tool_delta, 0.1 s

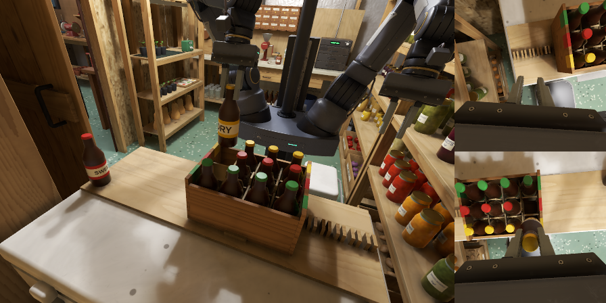R 16 175 561, -9 97 -24, -93 0 36, 26. L 392 205 446, -21 94 -27, -80 0 60, 23. Base. Camera 500, 3 53 85, 100 -5 0

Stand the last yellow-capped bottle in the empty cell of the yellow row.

R499500503500500500474 L500500500 B500500500
